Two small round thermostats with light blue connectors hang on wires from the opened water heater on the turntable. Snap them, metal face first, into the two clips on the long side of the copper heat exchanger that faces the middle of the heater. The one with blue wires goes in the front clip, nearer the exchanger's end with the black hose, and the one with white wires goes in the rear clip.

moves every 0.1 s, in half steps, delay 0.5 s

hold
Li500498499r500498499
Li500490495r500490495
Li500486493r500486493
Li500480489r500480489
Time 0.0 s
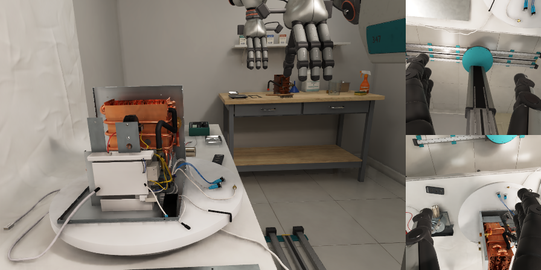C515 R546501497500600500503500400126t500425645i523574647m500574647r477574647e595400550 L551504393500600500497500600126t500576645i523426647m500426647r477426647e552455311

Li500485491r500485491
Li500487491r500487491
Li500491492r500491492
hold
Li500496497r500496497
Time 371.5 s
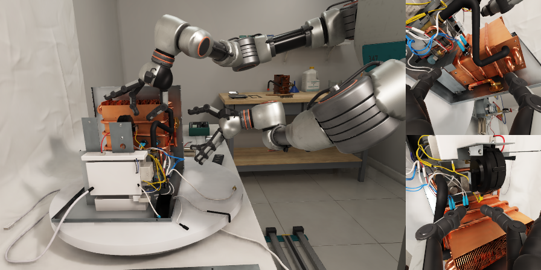C515 R458531440458591507409458500021t500480645i523602629m500518647r477600632e538493500 L493548452404520519495419559100t500560645i523397629m500442647r477398630e563522360

R525426461502500499500
R524428466
R515454480
hold
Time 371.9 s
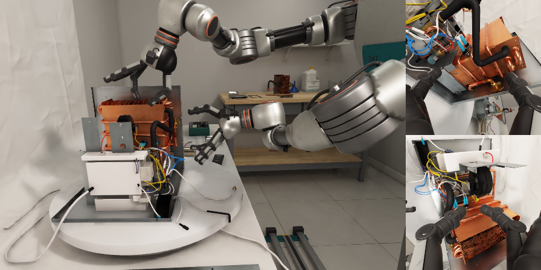C515 R462518431458590509410457502021t500480645i523602629m500518647r477600632e535487495 L493548452404520519495419559100t500560645i523397629m500442647r477398630e563522360

hold
R498502501
hold
hold
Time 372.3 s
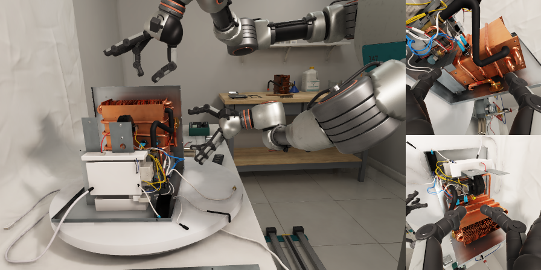C515 R467503423458590509410457501021t500480645i523602629m500518647r477600632e534479488 L493548452404520519495419558100t500560645i523397629m500442647r477398630e563522360

L526486490
L549472483
L558466478
L558466476
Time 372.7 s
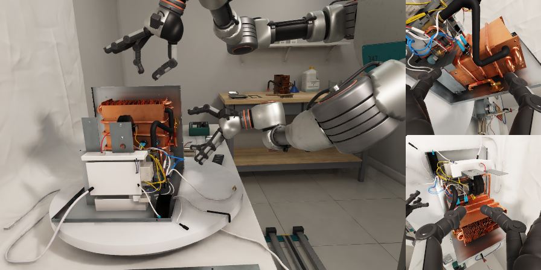C515 R467502423458590509409458501021t500480645i523602629m500518647r477600632e533478487 L493548452404520519495419559100t500560645i523397629m500442647r477398630e563522360

L559464476
L560462473
L562460468
L558460468
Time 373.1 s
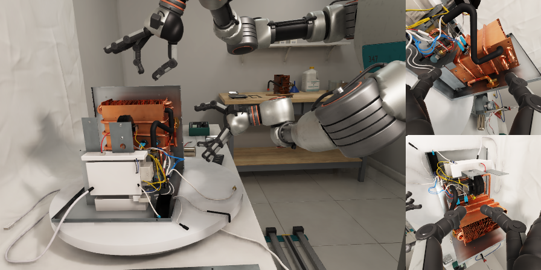C515 R467502423458590509409458501021t500480645i523602629m500518647r477600632e533478487 L500544449404520519495419558100t500560645i523397629m500442647r477398630e563522356

L536474478
hold
hold
hold
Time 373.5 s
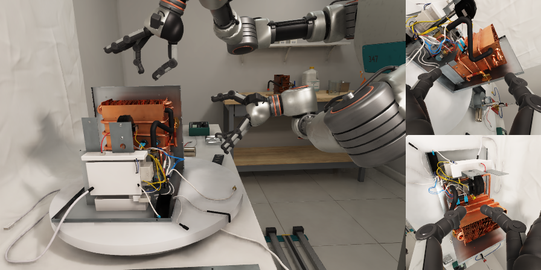C515 R468502423458590509409458501021t500480645i523602629m500518647r477600632e533478487 L514536443404520519495419559100t500560645i523397629m500442647r477398630e564523350

hold
hold
hold
hold
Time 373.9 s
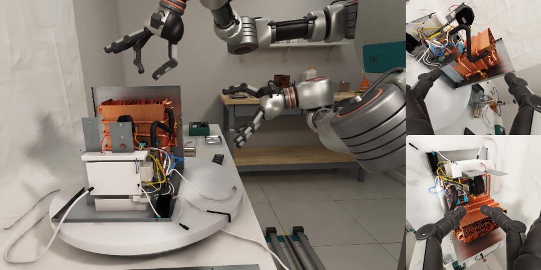C515 R468502423458590509409458501021t500480645i523602629m500518647r477600632e533478487 L520532439404520519495419559100t500560645i523397629m500442647r477398630e565524346

hold
hold
hold
hold
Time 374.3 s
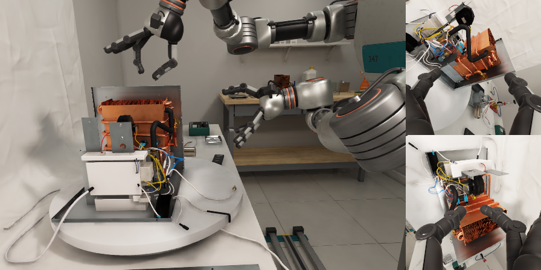C515 R468502423458590509409458501021t500480645i523602629m500518647r477600632e533478487 L520532440404520519495419559100t500560645i523397629m500442647r477398630e565524346

hold
hold
hold
hold
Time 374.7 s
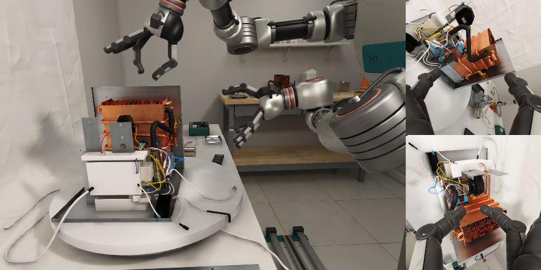C515 R467502423458590509409458501021t500480645i523602629m500518647r477600632e533478487 L520532440404520519495419559100t500560645i523397629m500442647r477398630e565524346

hold
hold
hold
hold
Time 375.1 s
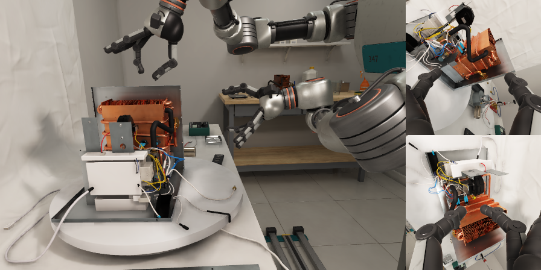C515 R468502423458590509409458501021t500480645i523602629m500518647r477600632e533478487 L520532440404520519495419558100t500560645i523397629m500442647r477398630e565524346

done
